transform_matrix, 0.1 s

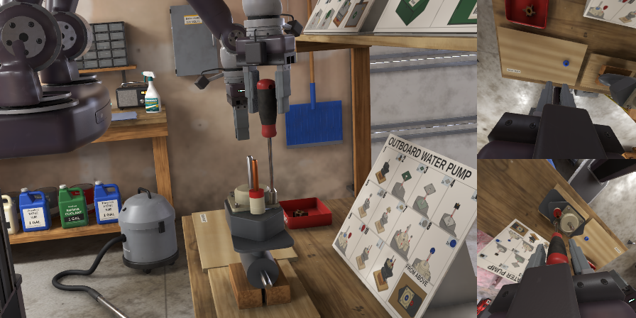R 447 -130 391, -1 -1 -100, -78 62 0, 48. L 437 185 284, 1 0 -100, 0 -100 0, 19. Base. Camera 267 -1110 533, 12 97 -23, 99 -14 -7
right matrix: -0.621 -0.784 -0.006 0.447 -0.784 0.621 -0.007 -0.130 0.009 0.001 -1.000 0.391; gripper: 0.048
left matrix: 1.000 0.004 0.011 0.437 0.004 -1.000 -0.001 0.185 0.011 0.001 -1.000 0.284; gripper: 0.019
base: 0.000 0.000 0.000

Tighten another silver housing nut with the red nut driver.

right matrix: -0.168 -0.986 -0.008 0.447 -0.986 0.168 -0.003 -0.130 0.005 0.008 -1.000 0.391
